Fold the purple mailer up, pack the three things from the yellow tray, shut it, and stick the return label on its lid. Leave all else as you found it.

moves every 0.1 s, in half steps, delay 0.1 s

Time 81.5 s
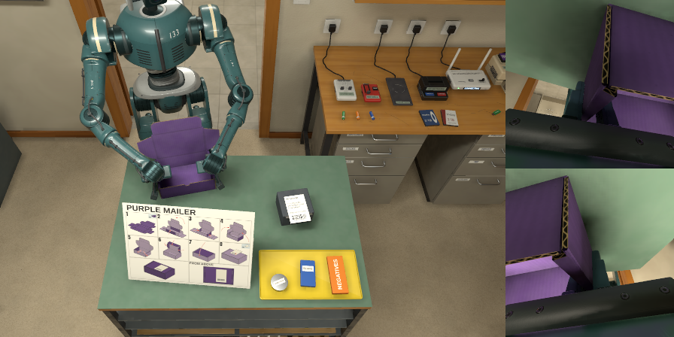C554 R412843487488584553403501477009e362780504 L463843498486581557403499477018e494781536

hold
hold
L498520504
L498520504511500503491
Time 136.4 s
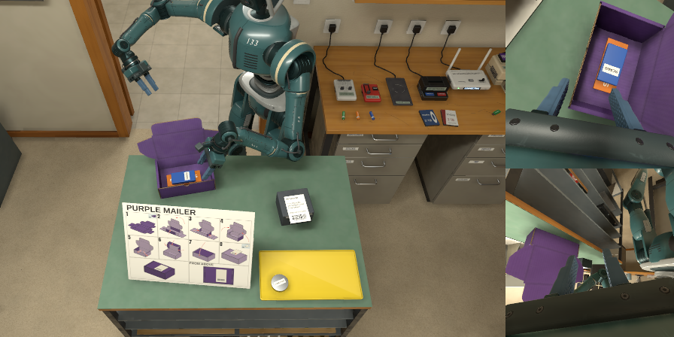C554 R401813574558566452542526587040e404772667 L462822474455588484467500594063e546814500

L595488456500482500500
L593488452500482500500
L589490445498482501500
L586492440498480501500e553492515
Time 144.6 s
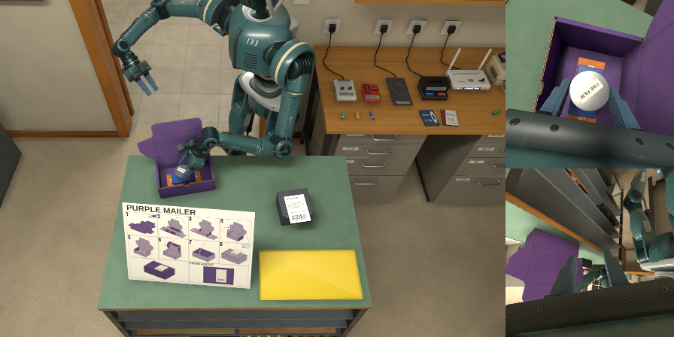C554 R401813574558566452542526587040e404771667 L438835483447584489480500598058e534817505

L500518500500500500513
hold
hold
hold
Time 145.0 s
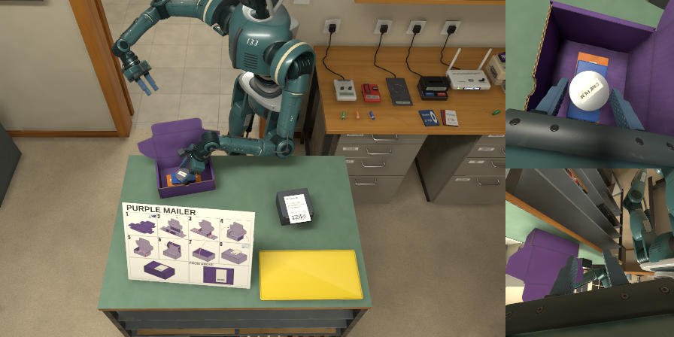C554 R401813574558566452542526587040e404771667 L438840483447584489480500598069e535818506

hold
hold
L500468500
L504438500e482492490
L519430496
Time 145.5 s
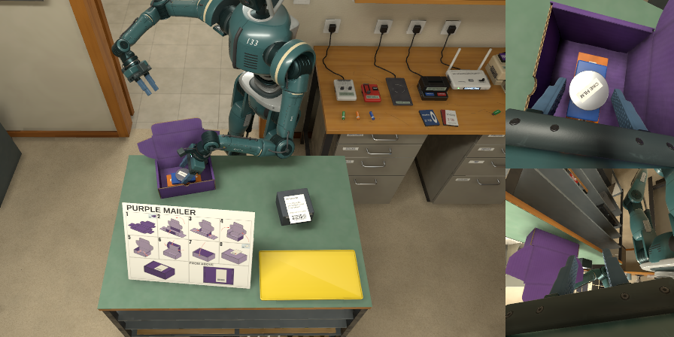C554 R401813573558566452542526587040e404772667 L438835483447584489480500598071e534817505

L537438492500502500500
L566456498501512502500
L590474507502524503500
L600482513501532506500
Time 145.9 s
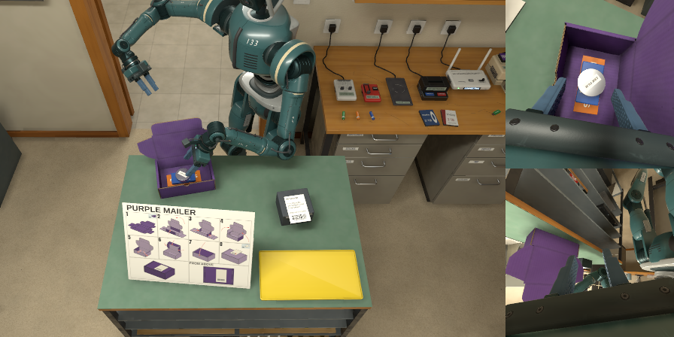C554 R401813573558566452542526587040e404772667 L447824482446584491483500599071e538816502

L602484512501532506497
L602486503503532505500
L601486494503534505496e595480507
L600486481503534505500e584478509
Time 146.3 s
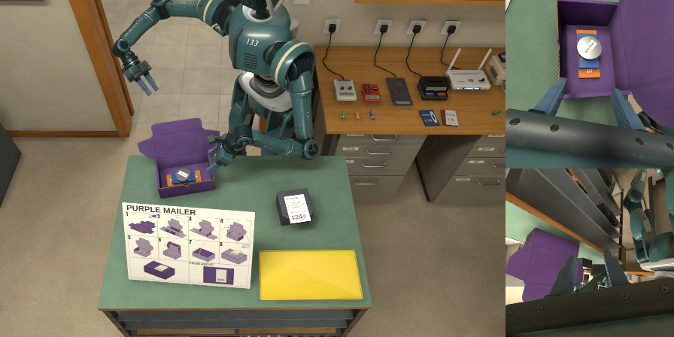C554 R401813574558566452542526587040e404772667 L469820484442581505506498600068e561814501

L597488471503532505496
L595490465501532506500
L595490460501532506495
L596488458504530507500
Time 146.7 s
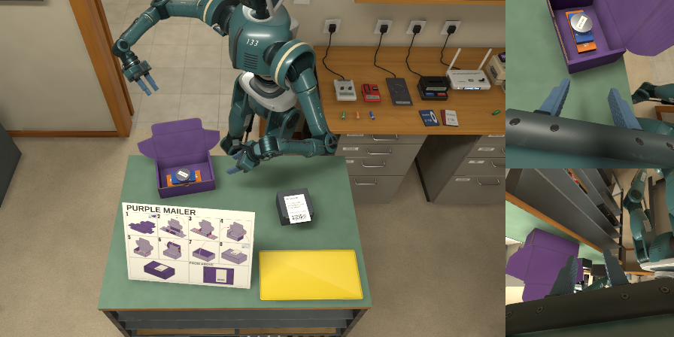C554 R401813574558566452542526587040e404772667 L492817477441578522533498594056e580806503

L596490458504530507495e544464495
L597492459501532506500e555442486
L598490458501532506495e562422480
L598488458501530506500e556414476
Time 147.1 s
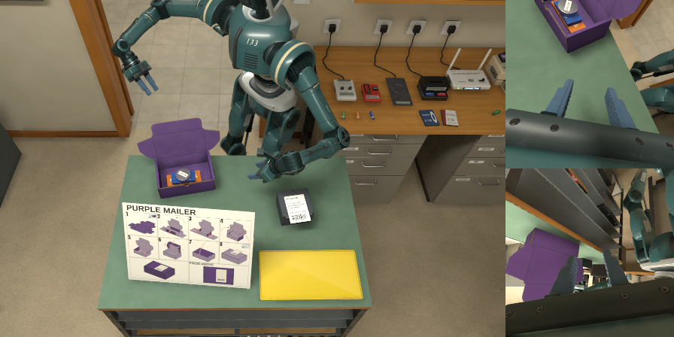C554 R401813573558566452542526587040e404771667 L511814470444575536552498585050e588799501

L596488458501530506495e544414476
L596490458501530506500e531414475
L591490461500528504500e520420474
L556494476501518502500e509448483
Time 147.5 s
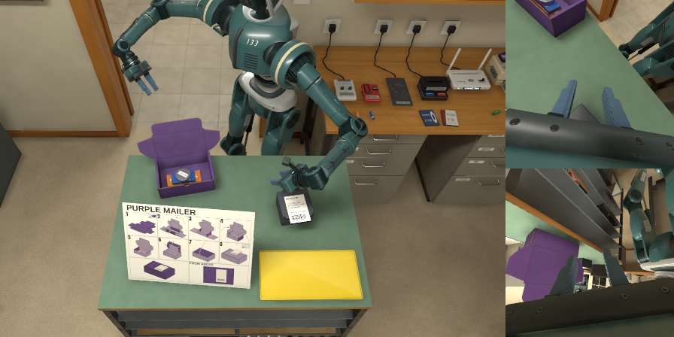C554 R401813574558566452542526587040e404772667 L532811461450571549570500571040e598781496

L518498492
hold
hold
hold
